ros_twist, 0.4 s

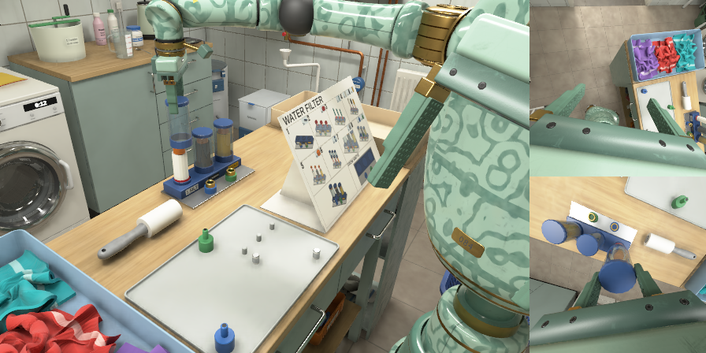R 482 -602 258, -2 -1 -100, 44 90 -2, 57. L 467 176 442, 41 -7 -91, 13 -98 13, 110. Base. Camera 670 315 598, -37 -78 -51, -91 41 3

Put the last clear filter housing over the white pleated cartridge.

right_twist: {linear: {x: 0.005, y: -0.003, z: -0.120}, angular: {x: 0.00, y: 0.00, z: 0.00}}
right_gripper: {position: 0.049}
left_twist: {linear: {x: 0.000, y: 0.000, z: 0.000}, angular: {x: 0.00, y: 0.00, z: 0.00}}
left_gripper: {position: 0.110}
cmd_vel: {linear: {x: 0.000, y: 0.000}, angular: {z: 0.000}}
